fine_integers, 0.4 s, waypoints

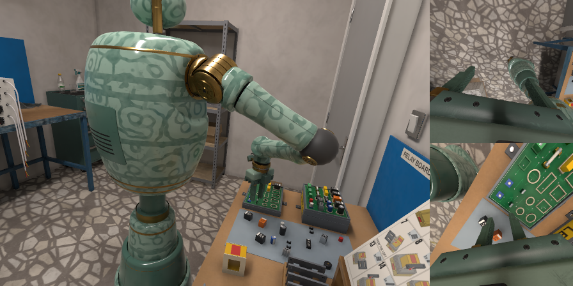R 295 -283 72, 0 0 -100, 95 -30 0, 33. L 365 436 439, 0 -1 -100, 0 -100 1, 110. Base. Camera -448 -634 554, 74 59 -32, 64 -77 7
29472,-28288,7225,25308,18555,21,3278,36498,43634,43911,31320,15,-75,11000,0,0,0

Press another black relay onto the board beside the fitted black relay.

23560,-29193,5583,22027,22437,-21,3278,36487,43638,43914,31329,14,-68,11000,0,1,1
